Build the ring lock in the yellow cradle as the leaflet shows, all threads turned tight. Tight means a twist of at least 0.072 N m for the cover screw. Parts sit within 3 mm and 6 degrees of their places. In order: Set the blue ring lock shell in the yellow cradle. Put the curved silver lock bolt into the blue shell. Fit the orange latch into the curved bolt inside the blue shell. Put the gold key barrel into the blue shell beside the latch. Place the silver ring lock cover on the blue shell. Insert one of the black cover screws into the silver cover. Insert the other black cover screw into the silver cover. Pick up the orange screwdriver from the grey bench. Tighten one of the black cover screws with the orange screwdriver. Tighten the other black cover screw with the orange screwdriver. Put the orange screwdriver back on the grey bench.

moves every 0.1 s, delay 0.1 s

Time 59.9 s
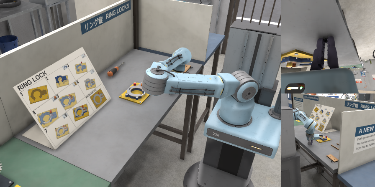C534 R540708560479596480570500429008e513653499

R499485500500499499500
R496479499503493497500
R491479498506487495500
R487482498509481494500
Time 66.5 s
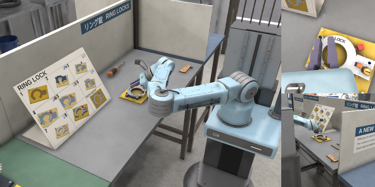C534 R486693557415552499499499600013e518664478

R549496541499511482500e494470539
R549498541497511482513e494474542
R550500542496510482500e494480546
R550501541496510482500
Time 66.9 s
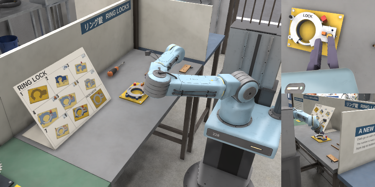C534 R506690574431571510514499599013e515650494

R551502541496511482500
R551503541495511482500
R550504541494510483500e501498553
R550505541494510484500e503504555
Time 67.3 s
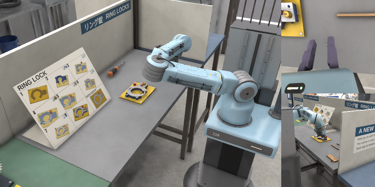C534 R531691594457589514531500595026e514644516

R551506540494510484500e506507556
R550507539494509485500e509507555
R550508539493509487500e513509557
R548510538493508489500
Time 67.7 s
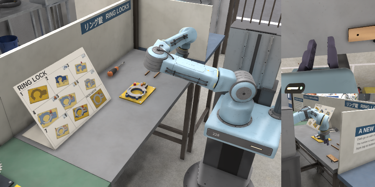C534 R553693611481598510544500590026e516646540

R547511537494507490500
R542512534496506491500
R535513528497504494500
R525511520498502497500e514514529
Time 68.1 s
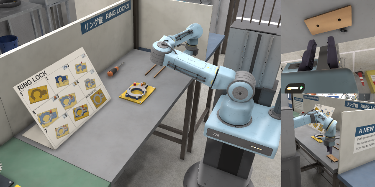C534 R573698627496600502554500584026e524651563

R517508513499501498500e509511518
R509504508
R504502504
R502501502
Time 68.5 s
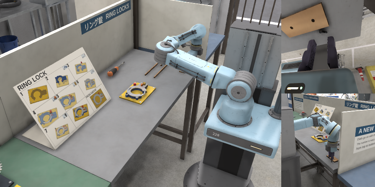C534 R581702634500600499556500583026e529655572

hold
hold
hold
R499507499500504500500
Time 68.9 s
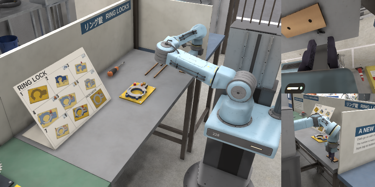C534 R582702634500600500556500583026e529655573

R499513498500508500500
R499515498501506500500
R499513498501503500500
R499510499
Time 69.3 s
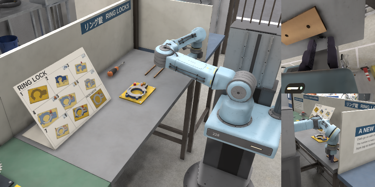C534 R581707633500600501562500578026e528660572

R500508500
R501505500
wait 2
R500503499
R499501498499500500495
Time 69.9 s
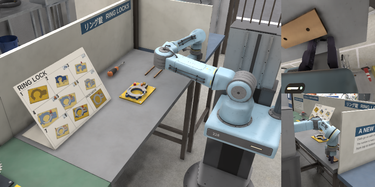C534 R581709633500600501563499578026e528662572

hold
R499501499
hold
R499501500500500501493
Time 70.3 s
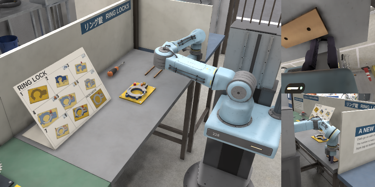C534 R581709633500600500563499578021e528662571

hold
R500501500
hold
R500501500500500500495
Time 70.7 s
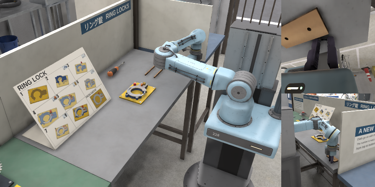C534 R581709633500600501563500578018e528661572

hold
hold
R500497500
R501494499
R501491499
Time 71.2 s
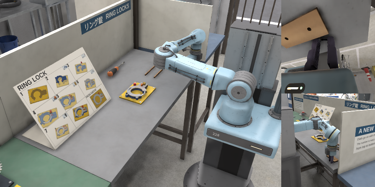C534 R581708633500600501563500578017e528661571

R499490499
R494492495500497500500
R488496490500493500500e493496488
R480499483500488500500e488497479
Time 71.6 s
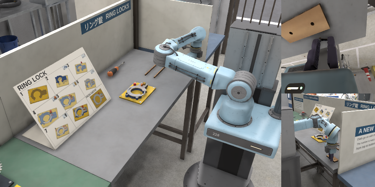C534 R580705632500600501561500579017e527657570

R475500479500484499500e484495470
R472500476500483499500e485494468
R471500476499483500500e485494466
R472500477499483500500
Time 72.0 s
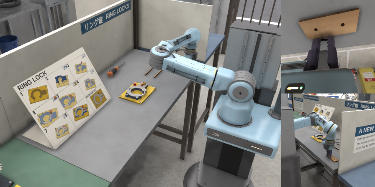C534 R572704625500600501546499589017e521656558

R475501479500484500500
R479502482500487500500
R484503486500491500500
R490505492500495501500
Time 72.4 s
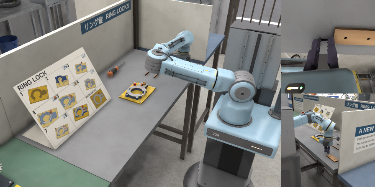C534 R559705614500600500521499598017e516653545

R496508497500497501500
R499509500
R500507500
R500504500
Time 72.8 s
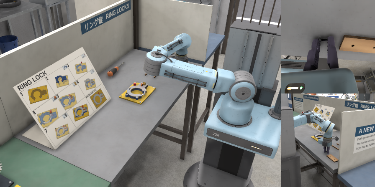C534 R556708612500600500515500599017e515655542

R500503500
hold
hold
R500502500500500500510
R500502500500500500505
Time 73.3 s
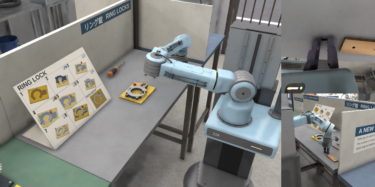C534 R556709612500600501515499599017e515656542

hold
hold
hold
R500501502
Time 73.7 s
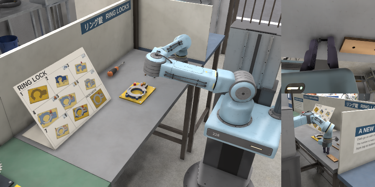C534 R556709612500600501515499599023e515656542

R501497502
R501490501e501495501
R500484500500496499500
R498484499499490497500
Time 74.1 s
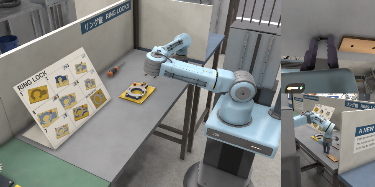C534 R557707612500600501515499599023e515655542

R497486498500483495500
R497489497500477494500
R497492497501473493500
R497495498502472493500
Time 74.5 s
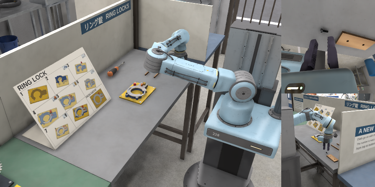C534 R556701612505600501497499600023e516648539

R496497498502472493500e497499484
R497497498503472493500
R496499498504473494500
R496500498504474495500
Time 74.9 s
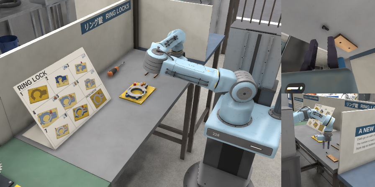C534 R554699611515598509451500587023e515646532

R496501499504477495500
R496501499504481496500e497504484
R496502498504486497500
R497504498502491498500
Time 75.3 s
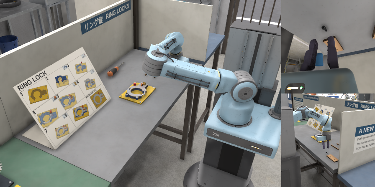C534 R552699610517596520424500565023e514646525

R499503499501495499500
R499502500501497500500
hold
hold
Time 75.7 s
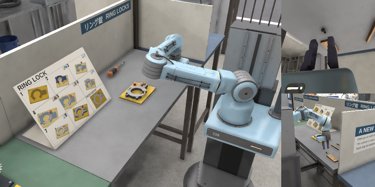C534 R552700610517596524418500558023e513647522

R500500500
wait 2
R501507500500496500500
R502514500499493500500
R503516499499495500500
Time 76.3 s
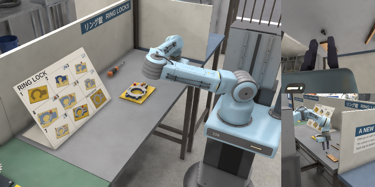C534 R552701610516595525417500555023e513647522

R503514499500497500500
R502512499
R501509500
hold
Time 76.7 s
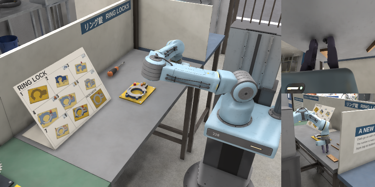C534 R553708610515596525414500551023e513650523

hold
R501502499
R502501499
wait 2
R501501499500500500479
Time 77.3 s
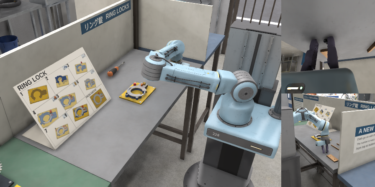C534 R553708609515596525414500551021e513650523

hold
R500501500
hold
hold
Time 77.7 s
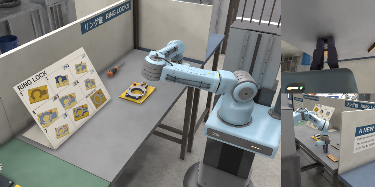C534 R553708609515596525414500550008e513650523

hold
R499493500
R497484499499499501500e503487499
R488478495493497503500e507472501
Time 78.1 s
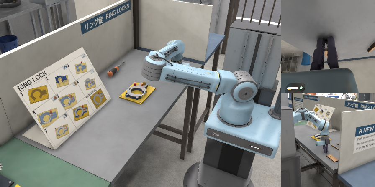C534 R553707609515596525414500550008e513649523

R478477490487495506500e513458507
R470480486480492509500e518449514
R465485483475490512500e523449523
R464489482472489511500e524457529
